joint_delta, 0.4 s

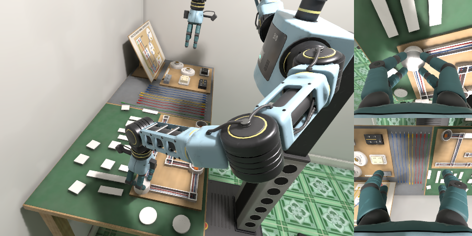R joints -18 129 26 121 -56 75 131, 388 -266 361, 0 0 -100, 0 100 0, 112, tips 19 -66 131, 19 66 131, -19 66 131, -19 -66 131. L joints 69 58 -99 90 -102 64 -69, 459 318 57, 0 0 -100, -26 -96 0, 24, tips 18 21 130, 19 -20 130, -19 -19 130, -19 20 130. Torso joints 813. Base. Camera 340 716 658, 6 -79 -62, -98 -15 10

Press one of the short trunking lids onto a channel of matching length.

R505497499504500502502500 L518411542303565537486511t500504501i500494501m500494501r500505501 B500500500
